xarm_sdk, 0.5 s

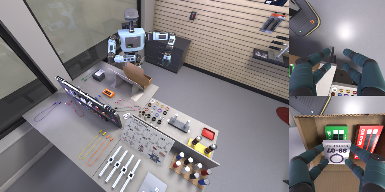R 426 -25 894, 9 -11 -99, 79 61 0, 52, tips 19 -34 131, 19 34 131, -19 26 130, -19 -28 131. L 451 339 1001, 0 0 -100, 57 82 0, 26, tips 18 21 130, 19 -21 131, -19 -21 131, -19 21 131. Base. Camera 1572 -275 1930, -59 19 -79, 27 96 3
right.set_servo_cartesian([425.7, -25.2, 894.2, -179.9, 8.2, 127.6])
right.set_gripper_position(395)
right.move_thumb(18.7, -33.9, 130.7)
right.move_index(18.6, 34.1, 131.1)
right.move_middle(-18.6, 26.1, 130.2)
right.move_ring(-18.6, -27.5, 130.5)
left.set_servo_cartesian([450.8, 339.4, 1000.7, -179.8, 0.1, 145.4])
left.set_gripper_position(199)
left.move_thumb(18.5, 21.2, 130.4)
left.move_index(18.6, -21.1, 130.9)
left.move_middle(-18.6, -20.8, 130.7)
left.move_ring(-18.6, 20.8, 130.9)
base.move(0.0, 0.0, 0.0)

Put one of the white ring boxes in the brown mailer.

right.set_servo_cartesian([426.6, -25.8, 835.4, -180.0, 8.2, 127.6])
right.set_gripper_position(281)
right.move_thumb(18.7, -23.0, 128.7)
right.move_index(18.6, 15.4, 127.2)
right.move_middle(-18.6, 18.5, 128.1)
right.move_ring(-18.6, -20.7, 128.9)
left.set_servo_cartesian([451.1, 339.5, 1000.6, -179.9, 0.1, 145.4])
left.set_gripper_position(197)
left.move_thumb(18.5, 21.0, 130.4)
left.move_index(18.6, -21.6, 130.6)
left.move_middle(-18.6, -20.9, 130.7)
left.move_ring(-18.6, 21.7, 131.0)
